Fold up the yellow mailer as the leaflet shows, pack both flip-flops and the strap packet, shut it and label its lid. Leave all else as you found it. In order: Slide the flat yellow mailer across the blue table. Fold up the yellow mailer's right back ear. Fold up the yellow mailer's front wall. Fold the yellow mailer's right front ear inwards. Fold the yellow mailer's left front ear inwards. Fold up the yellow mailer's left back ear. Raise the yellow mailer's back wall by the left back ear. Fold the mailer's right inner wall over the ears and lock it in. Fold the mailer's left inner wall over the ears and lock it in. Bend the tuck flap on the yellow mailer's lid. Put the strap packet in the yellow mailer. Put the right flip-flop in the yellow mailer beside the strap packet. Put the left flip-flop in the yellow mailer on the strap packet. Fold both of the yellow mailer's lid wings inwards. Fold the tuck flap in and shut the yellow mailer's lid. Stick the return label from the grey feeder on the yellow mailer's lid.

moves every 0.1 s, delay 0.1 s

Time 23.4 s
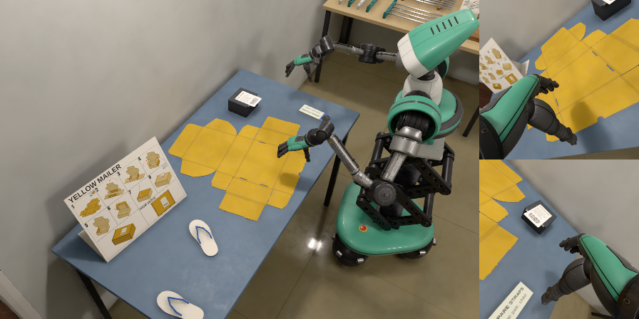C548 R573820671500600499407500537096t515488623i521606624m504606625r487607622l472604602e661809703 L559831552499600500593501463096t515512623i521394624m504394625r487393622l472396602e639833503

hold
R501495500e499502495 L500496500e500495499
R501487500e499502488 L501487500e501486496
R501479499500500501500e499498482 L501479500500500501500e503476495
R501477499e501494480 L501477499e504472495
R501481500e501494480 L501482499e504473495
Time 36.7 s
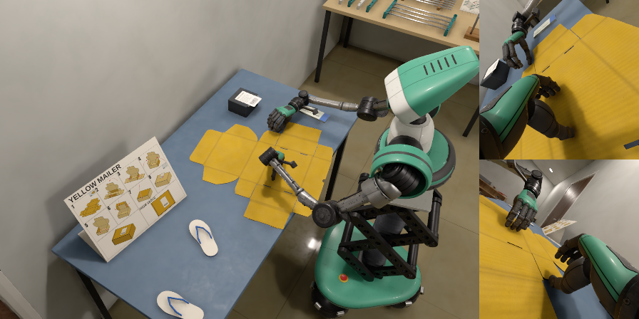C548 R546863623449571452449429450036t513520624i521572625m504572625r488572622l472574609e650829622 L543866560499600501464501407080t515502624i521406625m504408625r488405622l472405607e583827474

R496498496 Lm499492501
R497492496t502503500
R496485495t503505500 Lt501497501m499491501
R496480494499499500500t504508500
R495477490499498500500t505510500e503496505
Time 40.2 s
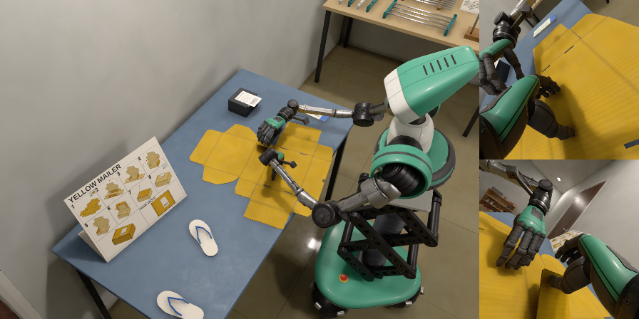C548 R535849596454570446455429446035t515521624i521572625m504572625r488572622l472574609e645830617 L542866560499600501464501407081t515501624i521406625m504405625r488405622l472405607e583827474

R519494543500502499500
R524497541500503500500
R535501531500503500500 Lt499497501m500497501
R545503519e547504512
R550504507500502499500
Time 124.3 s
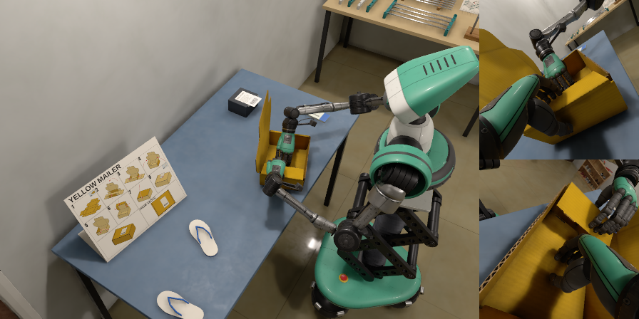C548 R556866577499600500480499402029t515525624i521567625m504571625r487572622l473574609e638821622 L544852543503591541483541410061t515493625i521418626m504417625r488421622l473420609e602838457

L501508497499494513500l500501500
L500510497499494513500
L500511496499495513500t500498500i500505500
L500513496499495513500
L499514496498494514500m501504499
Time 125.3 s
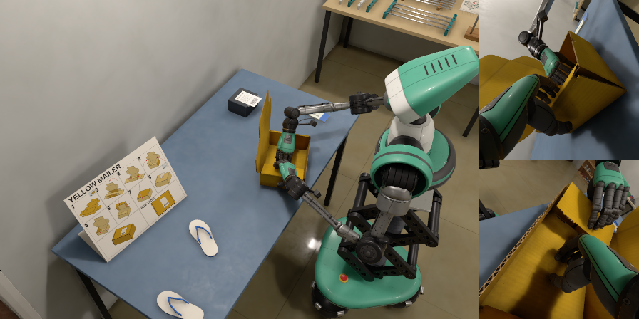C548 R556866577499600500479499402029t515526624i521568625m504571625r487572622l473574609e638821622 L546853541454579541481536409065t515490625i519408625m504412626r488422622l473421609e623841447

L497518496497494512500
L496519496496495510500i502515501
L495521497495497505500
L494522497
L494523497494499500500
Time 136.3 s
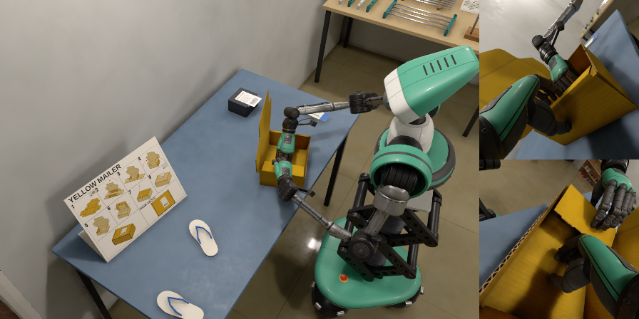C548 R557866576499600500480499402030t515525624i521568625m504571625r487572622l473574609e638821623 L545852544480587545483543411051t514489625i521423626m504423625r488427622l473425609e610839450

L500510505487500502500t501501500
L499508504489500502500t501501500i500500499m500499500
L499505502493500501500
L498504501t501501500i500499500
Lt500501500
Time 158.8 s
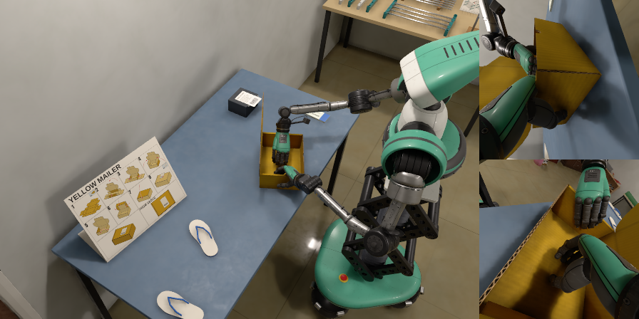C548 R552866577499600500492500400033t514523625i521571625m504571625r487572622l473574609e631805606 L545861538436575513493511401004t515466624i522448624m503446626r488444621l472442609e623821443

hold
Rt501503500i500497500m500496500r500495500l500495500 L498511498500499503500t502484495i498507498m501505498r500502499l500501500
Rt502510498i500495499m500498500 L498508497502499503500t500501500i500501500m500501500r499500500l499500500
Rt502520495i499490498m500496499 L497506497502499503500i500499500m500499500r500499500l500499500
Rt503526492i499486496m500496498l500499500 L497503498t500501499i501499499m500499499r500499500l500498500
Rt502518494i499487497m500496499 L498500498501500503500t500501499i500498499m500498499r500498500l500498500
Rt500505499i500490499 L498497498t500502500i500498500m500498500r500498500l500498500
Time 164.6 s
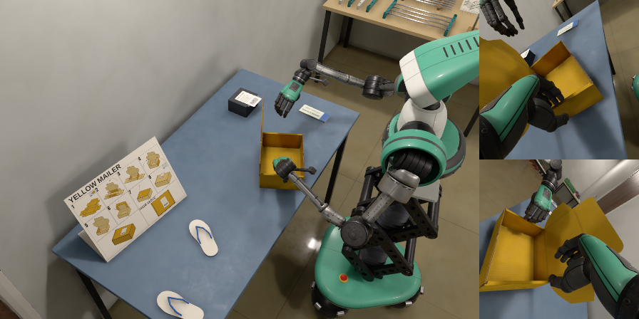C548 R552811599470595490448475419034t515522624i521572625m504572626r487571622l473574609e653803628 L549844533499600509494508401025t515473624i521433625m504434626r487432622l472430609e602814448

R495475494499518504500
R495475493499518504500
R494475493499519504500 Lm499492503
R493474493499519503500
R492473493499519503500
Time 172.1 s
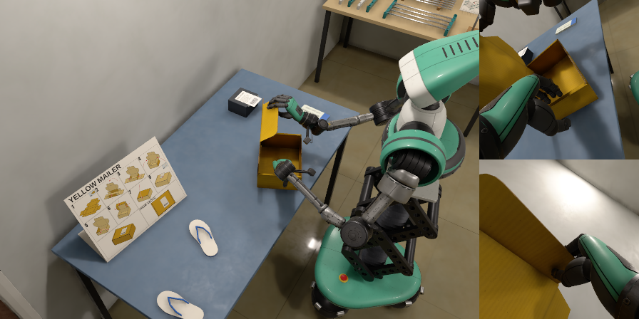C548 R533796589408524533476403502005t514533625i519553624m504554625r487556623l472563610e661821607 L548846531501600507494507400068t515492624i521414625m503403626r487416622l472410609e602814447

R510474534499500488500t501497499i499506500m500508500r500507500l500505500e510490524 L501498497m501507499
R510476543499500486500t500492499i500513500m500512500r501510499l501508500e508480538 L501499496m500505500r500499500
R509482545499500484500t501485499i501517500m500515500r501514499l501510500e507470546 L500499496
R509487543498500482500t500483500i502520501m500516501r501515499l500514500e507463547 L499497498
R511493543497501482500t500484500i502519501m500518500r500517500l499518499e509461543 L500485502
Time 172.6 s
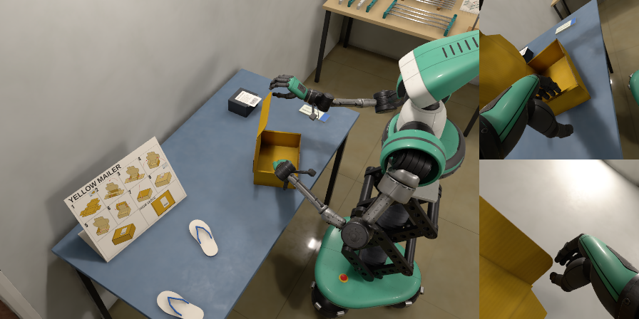C548 R538786610418547532451413504039t515518624i520573625m504572625r488572622l473576610e665809626 L548845530500600507494507400071t515496624i521411625m504410625r487410622l473410609e602814446

R513498542496503482500t500484500i501518500m500518500r500514501l500515499e512462537 L501472506501500501500
R514503540494506484500t500483500i501517500m500518500r500516500l500513497 L499469501503497502500
R513507536492509487500t501486501i500517500m500518500r500516499l500512495 L497475492506493502500e508501491
R511511530491512489500t500485499i500515499m500517500r500516499l500512495 L495486479507488502500
R510511525491514491500l499509495 L493495470506485502500
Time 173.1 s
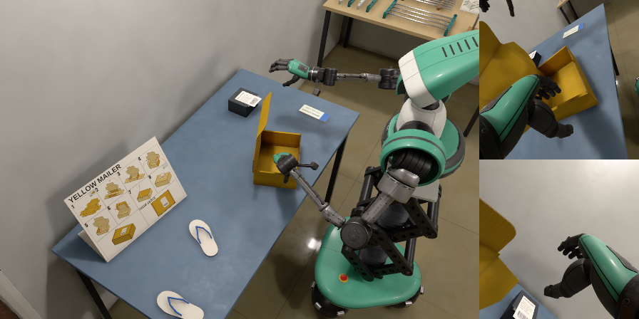C548 R545788629436569534433428518089t515495625i521600626m504599626r488596622l472598606e669796638 L548833529497599513500513401070t515496624i521411625m504410625r487410622l473410609e604813442

R509512521491515493500r500506500 L491499465506483502500
R508514519491515494500r500505500 L491500464506483502500
R507514518491515494500 L491500463505483502500
R507514516491515494500 L491500462505483502500
R506515514491516495500 L491500461505483502500e535502489
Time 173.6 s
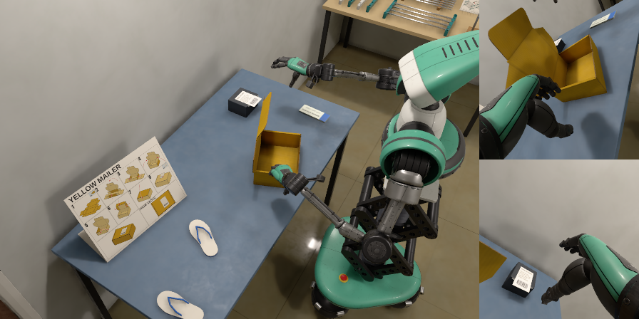C548 R550796641456583535434444550096t515488623i521606624m504606625r488607621l472601604e665799635 L543832509487597522532525409070t515496624i521411625m504410625r487410622l473410609e621813430

R506516512491516496500 L491500460505483502500
R506516511491516496500 L491500459505483502500
R506516511492516496500e487503493 L491501459505483502500
R505516510492516496500 L490501459505483501500
R505516509492516497500 L490501458505483501500
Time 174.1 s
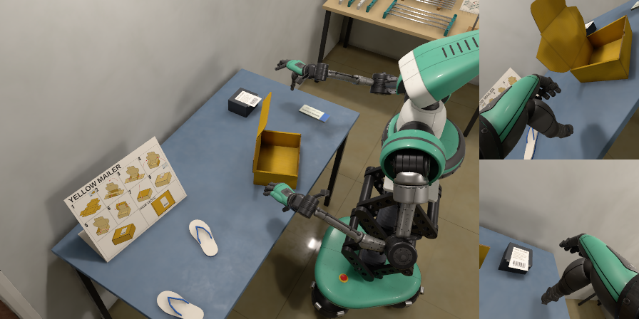C548 R554804646471590532447457573096t515488623i521606624m504606625r488607621l472601604e658801631 L538831490477594526555535424070t515496624i521411625m504410625r487410622l473410609e638814428

R505518509492516497500 L490501457505483502500
R505517508492516497500 L491500459504484502500
R505517507491516497500 L495500474503490501500
R505518506491516497500
R505519506492516497500 L499500500
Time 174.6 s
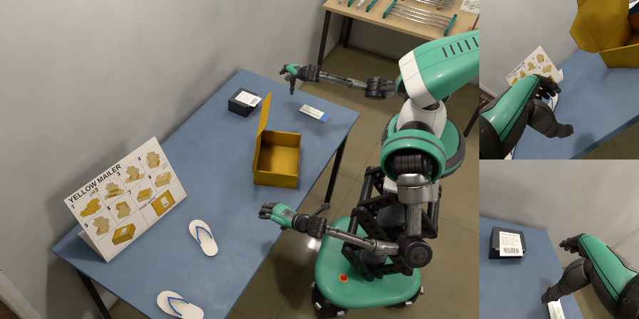C548 R557814650484596523470473591096t515488623i521606624m504606625r488607621l472601604e651804625 L534831472468591527570542442070t515496624i521411625m504410625r487410622l473410609e646815430

R505518506492517497500
R505518505492517497500
R505519504492516498500
R505519504492516498500
R505519504492516497500
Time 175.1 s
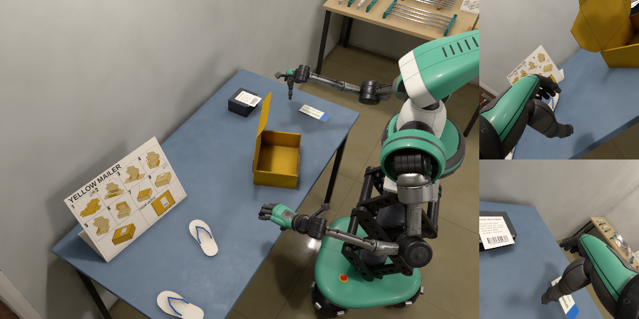C548 R560825653494599511498489599096t515488623i521606624m504606625r488607621l472601604e644805620 L534831472468591527570542442070t515496624i521411625m504410625r487410622l473410609e646815430

R505519503492516497500
R505519502493515498500e489497495
R503512501495510499500
hold
R500499500500500500500
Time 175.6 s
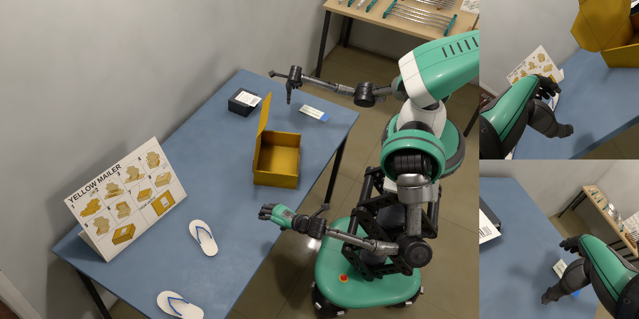C548 R562833653499600499522501598096t515488623i521606624m504606625r488607621l472601604e640804617 L533831472468591527570542442070t515496624i521411625m504410625r487410622l473410609e646815430

hold
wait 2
R501500500
R502499499
hold
hold
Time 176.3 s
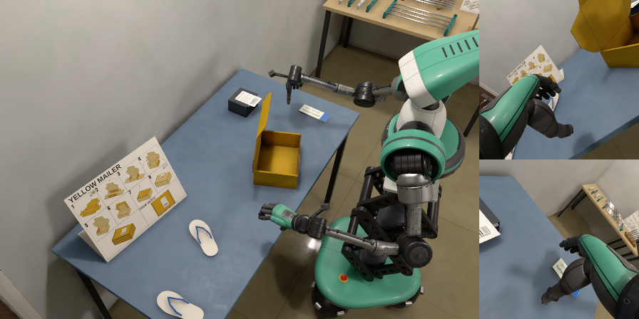C548 R563832653499600500521500598096t515488623i521606624m504606625r488607621l472601604e640804617 L534831472468591527570542442070t515496624i521411625m504410625r487410622l473410609e646815430

hold
B501502496
B502509484
B505519468
B508528452
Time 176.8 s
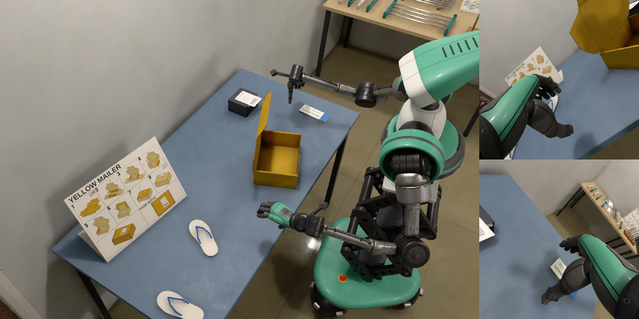C548 R567833655499600499526501597096t515488623i521606624m504606625r488607621l472601604e642804615 L530831476469591528567542439070t515496624i521411625m504410625r487410622l473410609e639815428

B511535441
B512540433
B513541431
B513538433
B511534440
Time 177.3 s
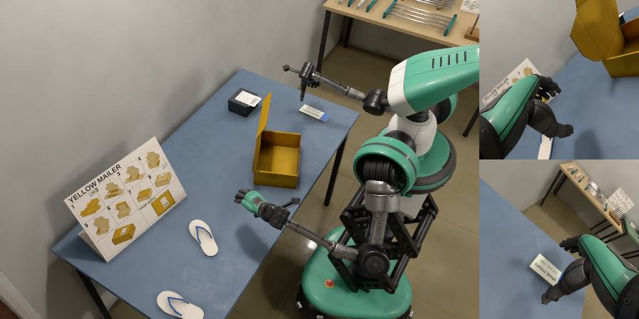C548 R586832658499600500548500588096t515488623i521606624m504606625r488607621l472601604e651804602 L507832492477591535551542425070t515496624i521411625m504410625r487410622l473410609e604815421

B508527452
B505519467
B503509484
hold
hold
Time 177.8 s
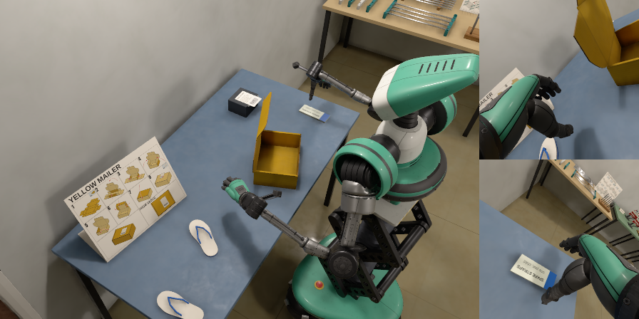C548 R595832658499600500557500582096t515488623i521606624m504606625r488607621l472601604e653804596 L499832502481591537543542420070t515496624i521411625m504410625r487410622l473410609e587815421

hold
hold
hold
R500511500
R502524501
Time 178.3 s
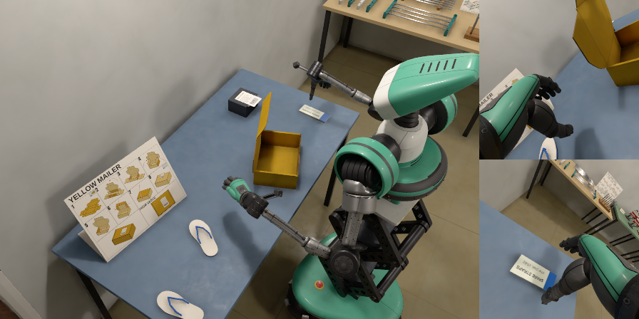C548 R595836659499600500557500582096t515488623i521606624m504606625r488607621l472601604e653805596 L500831502480591537543542420070t515496624i521411625m504410625r487410622l473410609e588815421

R504535501
R503538501500501500500
R502537500
R502531500
R502519500
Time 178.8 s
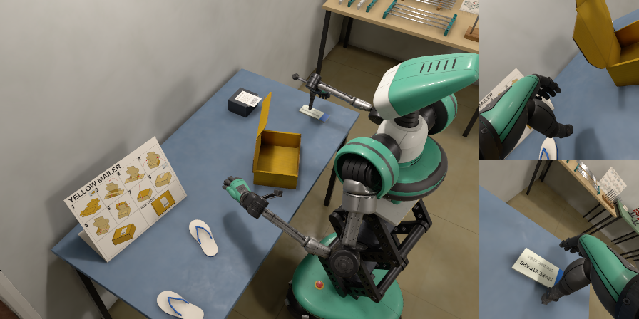C548 R597854659500600500557500582096t515488623i521606624m504606625r488607621l472601604e654809592 L500831502480591537543542420070t515496624i521411625m504410625r487410622l473410609e588815421

hold
hold
hold
R500500500
R500502500t500506501i500498501m500497500r500497500l500496502
R500510501t500509501i500495501m500495500r500495500l500495503
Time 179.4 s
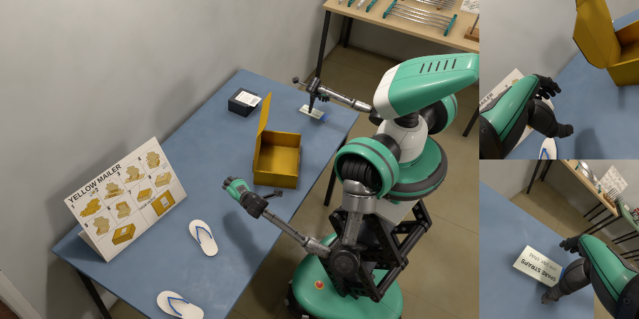C548 R597855659499600500557500582096t515490624i521605624m504606625r488606621l473600605e654809592 L500831502480591537543542420070t515496624i521411625m504410625r487410622l473410609e588815421

R500519501r500495500l500495503
R500521501500501500500t500506500i500494500m500495500r500495500l500496502
R500520500t500505500i500495500m500495500r500495500l500496502
R500517500t500506500i500495500m500495500r500495500l500495502
R500515500t500506500i500495500m500495500r500495500l500495501
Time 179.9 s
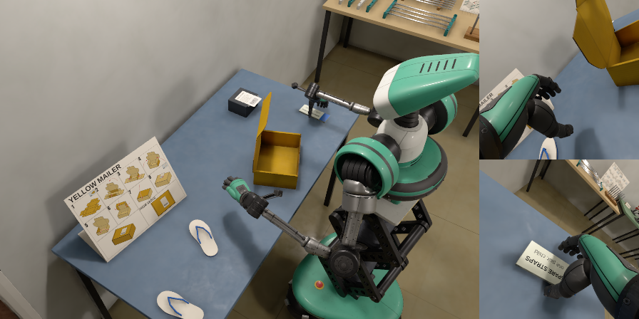C548 R597865660500600500558500581080t515501624i521596625m504597625r488597621l473591609e652810590 L500831502480591537543542420070t515496624i521411625m504410625r487410622l473410609e588815421

R500509500t500506500i500495500m500495500r500495500l500495501
R500503500t500506500i500495500m500495500r500495500l500496500
Rt500505500i500495500m500495500r500495500l499495500
Rt500505500i500495500m500495500r500495500
Rt500504500i500495500m500495500r500495500l500496500
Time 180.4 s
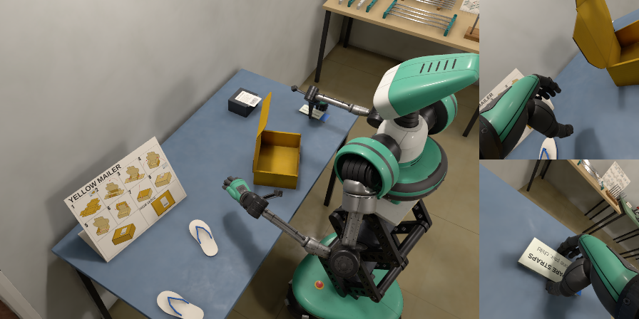C548 R597867660500600500558500581063t515511624i521587625m504591625r488589621l472582609e652810590 L500831502480591537543542420070t515496624i521411625m504410625r487410622l473410609e588815421

Rt500504500i500495500m500495500r500495500l500496500
Rt500504500i500495500m500495500r500495500l500496500
Rt500499500i501500500m500495500r500495500l500496500
Rm500495500r500495500l500496500
Ri500501500m500495500r500501500l500496500
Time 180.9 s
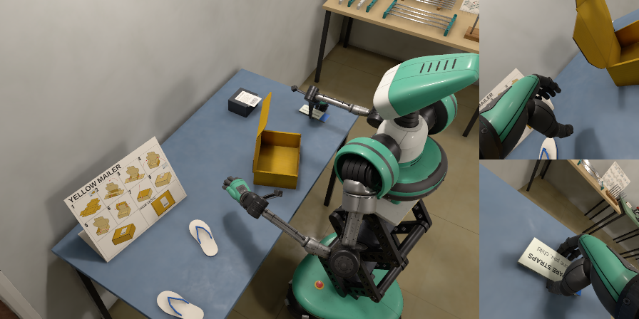C548 R597867660500600500558500581059t515510624i521585625m504584625r488583622l473576609e652810589 L500831502480591537543542420070t515496624i521411625m504410625r487410622l473410609e588815421

Rm500495500r500501500l500496500
Rm500495500l500495500
Rt500504500i500498500m500499500l500507500
Rt500511500i500495500r500499500
R500499500t501516499i500492500m500498500r500498500
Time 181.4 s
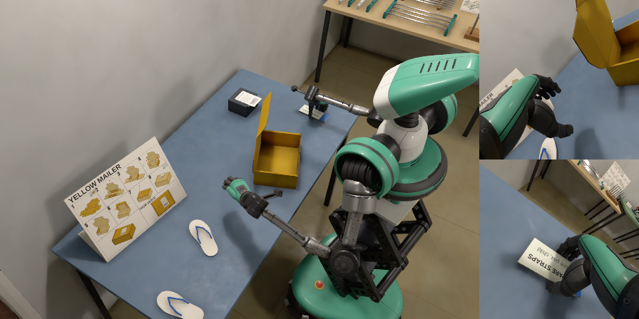C548 R597867659500600500558500581056t515512625i521583625m504583625r488583621l473580609e652810590 L500831502480591537543542420070t515496624i521411625m504410625r487410622l473410609e588815421

R500491500m500496500
R500480500t500514498i500491499m500493499r500498500l500499500
R500469500t500514498e507496507
R500463498500498500500r500498500
R499459493501491500500t500515498
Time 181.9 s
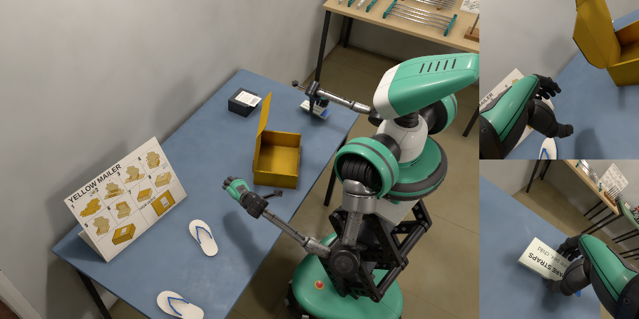C548 R597855659500600500557500582054t515513624i521582625m504582625r488583622l473580609e655809592 L500831502480591537543542420070t515496624i521411625m504410625r487410622l473410609e588815421

R498460487501485500500
R498466483500482500500
R497473483500481500500
R497481483501481500500
R497486484501481500500
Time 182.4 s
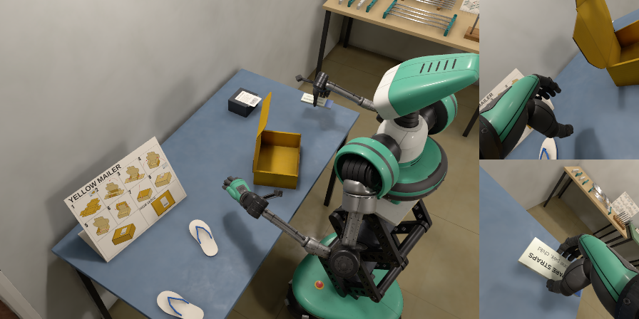C548 R595839651499600502529498596054t515513624i521582625m504582625r488582622l473579609e665811593 L500831502480591537543542420070t515496624i521411625m504410625r487410622l473410609e588815421

R498490485500481500500
R498493486500481501500
R498495486500481501500e522498502
R498495488501481501500
R499496488501481500500
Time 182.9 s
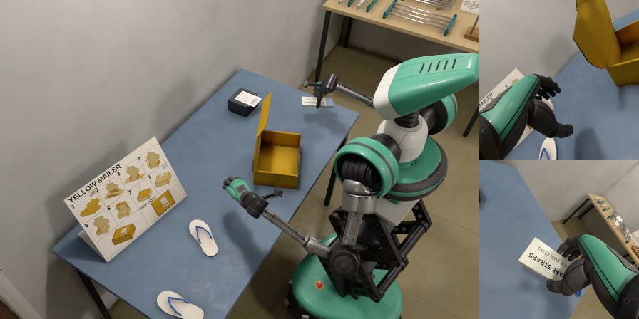C548 R594835643497600503490496599054t515513624i521582625m504582625r488582622l473579609e676810594 L500831502480591537543542420070t515496624i521411625m504410625r487410622l473410609e588815421

R499497488500481500500
R498496489500481501500
R498496489501481501500
R498497488501481501500
R499497488501481500500
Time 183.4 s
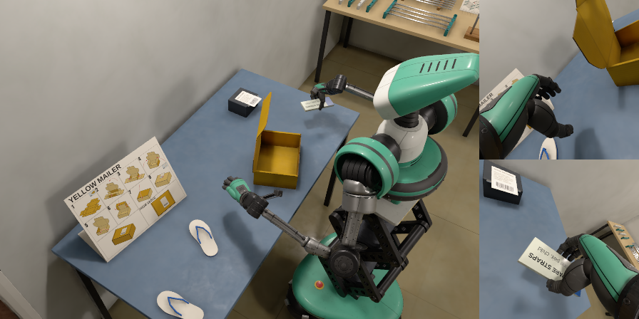C548 R593833637496600504460495591054t515513624i521582625m504582625r488582622l473579609e686808594 L500831502480591537543542420070t515496624i521411625m504410625r487410622l473410609e588815421

R499497487500481500500
R498497487500481501500
R498498486501481501500
R498498486501481501500
R498498484501481500500
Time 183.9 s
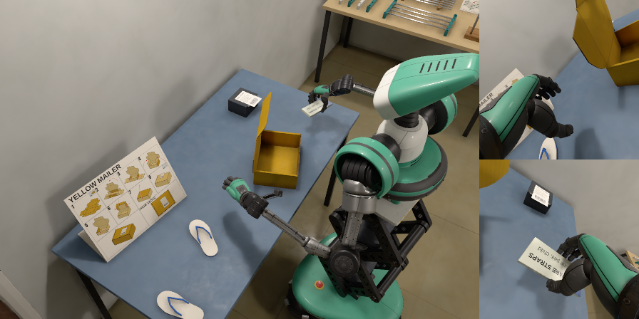C548 R592832629494600504428493569054t515513624i521582625m504582625r488582622l473579609e694805595 L500831502480591537543542420070t515496624i521411625m504410625r487410622l473410609e588815421

R496498481500481500500
R493499474500481500500
R487500468500481501500
R474500466501483501500
R462500466501485501500
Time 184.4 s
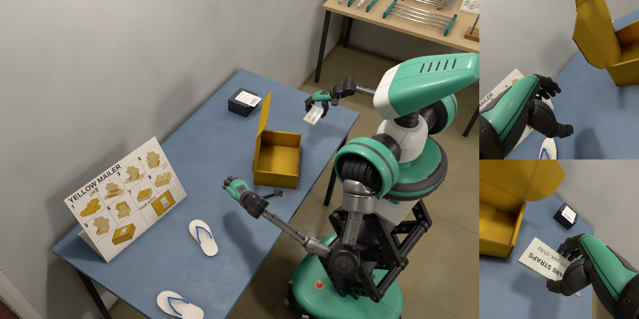C548 R584832614492600503409492541054t515513624i521582625m504582625r488582622l473579609e694804596 L500831502480591537543542420070t515496624i521411625m504410625r487410622l473410609e588815421

R454499469500487500500
R452500472500489500500
R452500474500490501500
R452500474500492501500
R452499473500493501500
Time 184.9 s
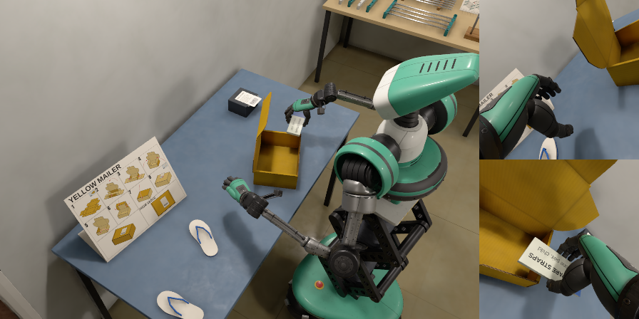C548 R558832599492600501403492524054t515513624i521582625m504582625r488582622l473579609e670810594 L500831502480591537543542420070t515496624i521411625m504410625r487410622l473410609e588815421

R453499471501493501500
R456500468501494501500
R461502464500496500500
R473511460500498500500
R485522459
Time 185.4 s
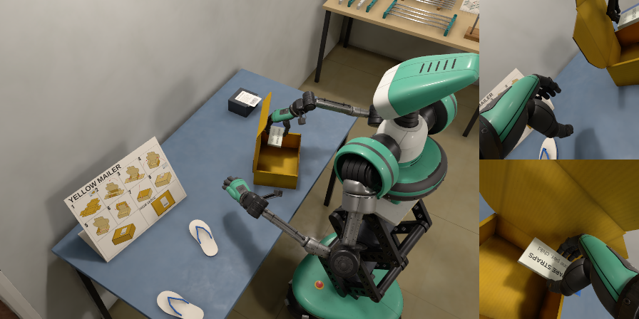C548 R540834582492600501402492515054t515513624i521582625m504582625r488582622l473579609e649811587 L500831502480591537543542420070t515496624i521411625m504410625r487410622l473410609e588815421

R494536470500500501500
R498545483e506511488
R500547494
R501542499
R501534500
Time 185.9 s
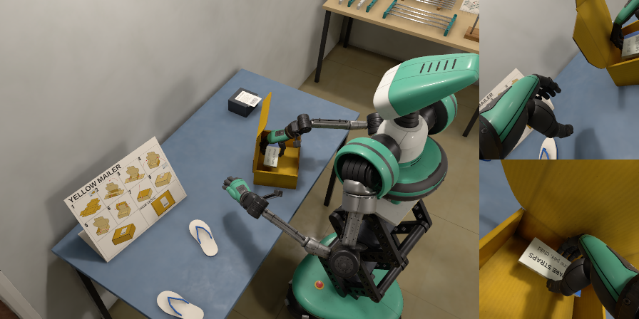C548 R538856573492600501402492515054t515513624i521582625m504582625r488582622l473579609e650816580 L500831502480591537543542420070t515496624i521411625m504410625r487410622l473410609e588815421

R500527500
R500520500t499515498m501494499r500498500
R500516500
R500509500
hold
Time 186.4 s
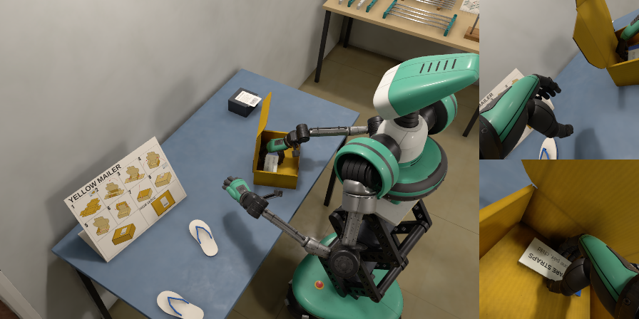C548 R538866573491600501402491515054t514513624i521582625m504582625r488582622l473579609e650817578 L500831502480591537543542420070t515496624i521411625m504410625r487410622l473410609e588815421

hold
Rt500508500i500496500m500497500r500499500 L495500497499492498500t500505500i500495500m500495500r500495500l499494498
Rt500499500i500499500m500499500r500499500 L491500493499485496500t500511500i500490500m500489500r500489500l499490496
Ri500501500m500501500r500501500l500501500 L489499491499482495500t500514499i500488500m500485500r500486500l499487494
Rt500499500i500502500m500502500r500502500l500502500 L489499491498481494500t501511499i500492500m500489500r501492500
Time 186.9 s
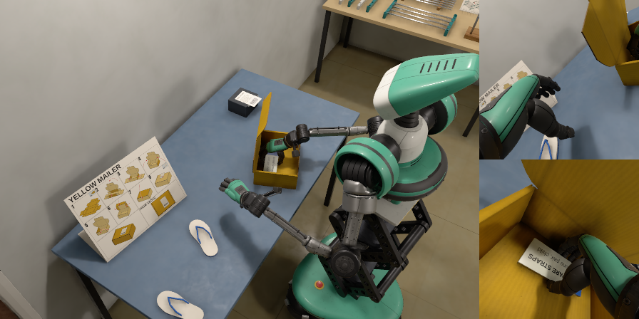C548 R538866573491600501402491515057t514511624i521583625m504583625r488583622l473580609e650817578 L497831499479592532558538428092t515507624i521400625m504400626r487399622l472401605e589816423

Rt500498500i500502500m500503500r500503500l500503500 L488500491498481495500i500496500r500494499l500495497
R502500501t500497500i500503500m500503500r500503500l500504500 L488500491498481495500i500497499
R504486500t500490500i500507500m500508500r500507500l500508500 L488500491498482495500
R506468500t500490500i500506500m500509499r500505500 L489500492498482495500
R506452499t501495500i500503500m500504500 L489500491498482495500
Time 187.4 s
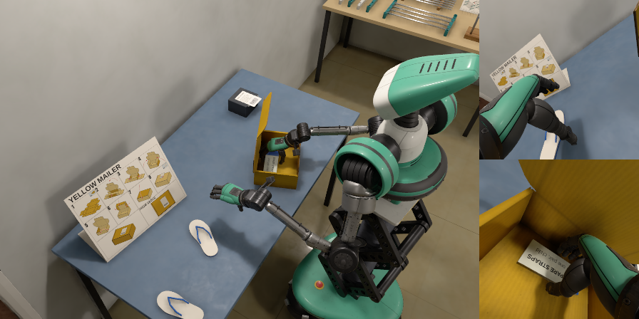C548 R539860573491600501402491516073t514503624i521590625m504591625r488590622l473589609e651817579 L490832494479595523582529452096t516512623i521398625m504394626r487393621l473398603e589821430

R508447499t501500500m500499500r500501500l500503499 L488500490498481495500
R515449500500500500500 L487501490498481495500
R523455505 L487502490498482495500
R533470517500502502500e529495518 L488501490498482495500
R540484529501503503500 L488501490498481495500
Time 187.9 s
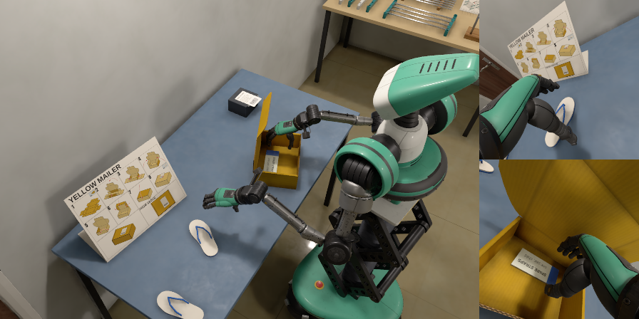C548 R549836576489599502402489517073t515503624i521591625m504590625r488591622l473592608e658814586 L483832488483598513596520482096t516512623i521398625m504394626r487393621l473398603e585824440

R542492537501504504500 L487501490498481495500
R541495540501504504500 L486502490498482495500
R539497541501504504500 L485503489498482495500
R538498541501504504500 L485504488498482495500
R537498542501504505500 L485505487498482495500
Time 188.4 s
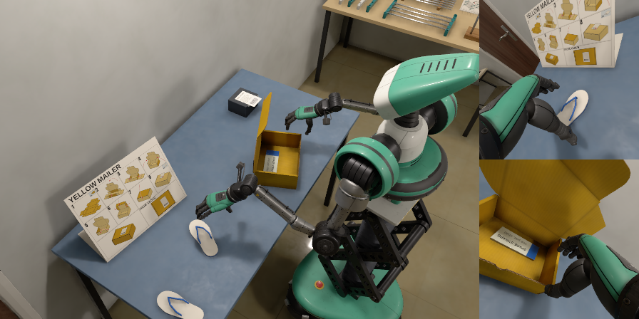C548 R572833599481598506405480524073t515503624i521591625m504590625r488591622l473592608e685809594 L475834481490599505598509519096t516512623i521398625m504394626r487393621l472397603e576825449

R537498542502504505500 L484509487498482495500
R537499543502505504500 L483521487498482495500
R537500543501505504500 L484534487498483495500
R537500543501504505500 L486541489498486496500
R537500542501504505500 L489538491499489497500
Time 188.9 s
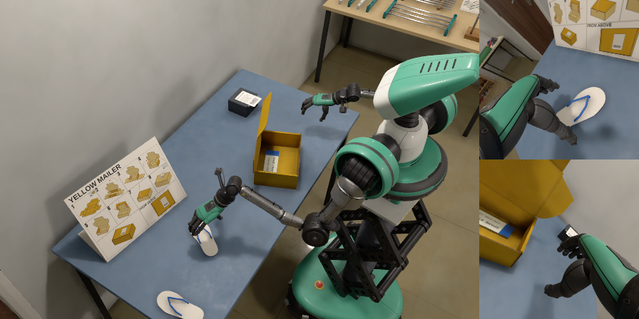C548 R589832620473596509409471530073t515503624i521591625m504590625r488591622l473592608e708794596 L468847474497600501589502545096t516512623i521397625m504394626r487393621l472397603e569824456

R536500542501505504500 L494523495
R533500539502504504500 L498508498
R521500524 L500501500
R508500509500501501500
hold
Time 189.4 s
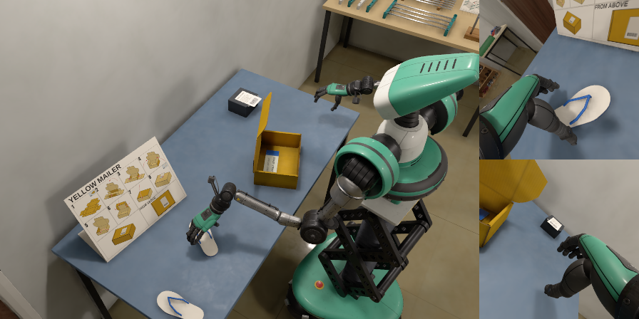C548 R602832636467594513413465534073t515503624i521591625m504590625r488591622l473592608e718779598 L466853473498600501587501549096t516512623i521397625m504394626r487393621l472397603e569823457

hold
L501510500500498500500t499494502i500501501m500502500r500504500l500503502
L502519501500496500500t499492502i500504501m500504500r500506500l500504502
L502522502500496500500i500504500m500504500r500506500l500504502
L501520501500497500500t500497500i500504500m500504500r500506500l500505502
